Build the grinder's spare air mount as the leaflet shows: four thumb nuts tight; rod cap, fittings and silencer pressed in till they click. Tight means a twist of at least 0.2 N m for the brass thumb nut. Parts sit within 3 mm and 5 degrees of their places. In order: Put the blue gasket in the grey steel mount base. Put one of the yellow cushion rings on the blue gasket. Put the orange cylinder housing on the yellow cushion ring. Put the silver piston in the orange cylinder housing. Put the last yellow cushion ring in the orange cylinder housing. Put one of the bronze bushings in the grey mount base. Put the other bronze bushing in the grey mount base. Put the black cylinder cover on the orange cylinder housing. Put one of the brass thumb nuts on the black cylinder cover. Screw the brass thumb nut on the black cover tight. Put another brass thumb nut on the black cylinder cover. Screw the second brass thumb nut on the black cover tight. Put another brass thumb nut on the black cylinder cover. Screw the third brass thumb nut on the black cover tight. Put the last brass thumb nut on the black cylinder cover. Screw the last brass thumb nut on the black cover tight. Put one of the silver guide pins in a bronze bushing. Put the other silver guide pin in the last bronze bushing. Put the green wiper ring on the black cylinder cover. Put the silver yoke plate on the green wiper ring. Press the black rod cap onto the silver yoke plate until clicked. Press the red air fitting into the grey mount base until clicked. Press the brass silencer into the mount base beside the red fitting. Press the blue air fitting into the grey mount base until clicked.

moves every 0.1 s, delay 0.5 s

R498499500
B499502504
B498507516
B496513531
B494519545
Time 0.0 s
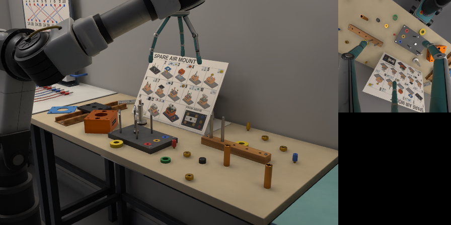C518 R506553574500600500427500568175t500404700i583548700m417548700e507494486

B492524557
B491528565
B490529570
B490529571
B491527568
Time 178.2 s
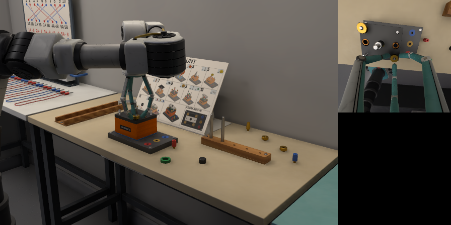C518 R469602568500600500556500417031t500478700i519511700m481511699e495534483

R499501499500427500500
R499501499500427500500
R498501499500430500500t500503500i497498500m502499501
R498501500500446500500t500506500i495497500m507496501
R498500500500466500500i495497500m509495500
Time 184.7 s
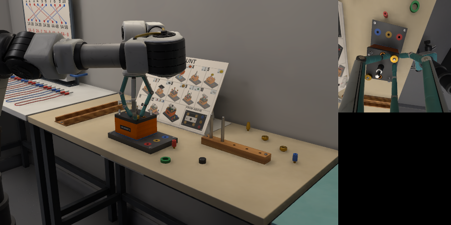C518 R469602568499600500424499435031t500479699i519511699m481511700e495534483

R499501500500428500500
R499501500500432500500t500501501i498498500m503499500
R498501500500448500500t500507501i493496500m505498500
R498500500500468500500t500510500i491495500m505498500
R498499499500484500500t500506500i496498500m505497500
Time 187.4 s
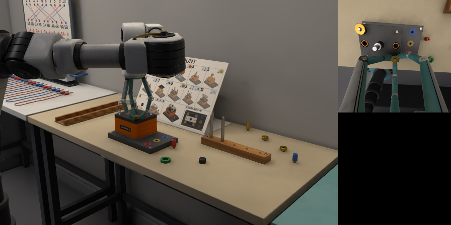C518 R468604568500600500529500404017t500485699i515507699m489508699e495534483

R501498499500527499500
R501498499500527499500t501530488i458483479m530478483
R501498498500527500500
R501498498500527500500
R501498498500528500500
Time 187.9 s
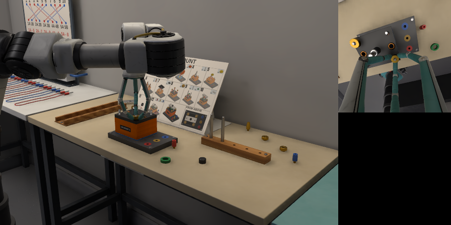C518 R468604568499600500493500400017t500485699i516506700m490508699e494534483

R501498498500528500500t501530488i457484479m530477483
R501498498500528500500
R501498497500523500500t501529488i456485479m529475483
Rt501529488
R499498498500508500500t501529488i457486479m531472481
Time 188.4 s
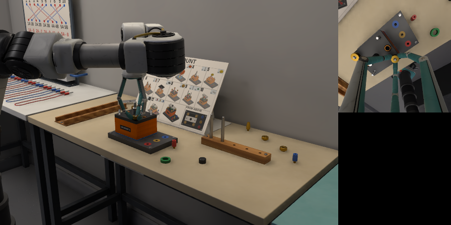C518 R468604568500600500459500409017t500485699i516506700m490509699e495534483

Rt501529488i459488480
Rt501529488m533471480
Rt501529489i459489480
Rt501529489m532470480
R497498499500496500500t501529489i458490480m532469480
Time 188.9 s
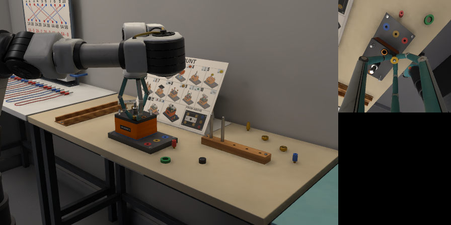C518 R469604568500600500437500423016t500486699i512504699m487510700e494533482

R497498499500489500500t502529488
R497498500500486500500t501515495i479493492m517484492
Rt500501500i500499500m501501500
R497498500500494500500t500499500i501500500m500502500
Rt500499500i501500500m500502500
Rt500499499i501500499m499501499
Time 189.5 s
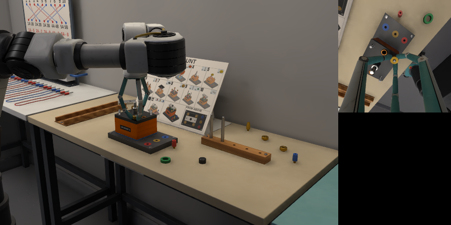C518 R469604568500600500437500422016t500486699i512505699m487510700e494534483

Rt500499499i502501499m498501499
Rt500496500i505504500m496501500
Rt500495500i504504500m497500500
Ri502503500m498499500
Rt500500501m499499500
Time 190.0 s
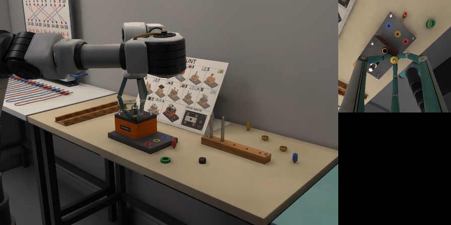C518 R469604568500600500447500415022t500482699i515506700m485511700e494534483

R499489499
R499470499i500501500
R499462500
R498470500
hold
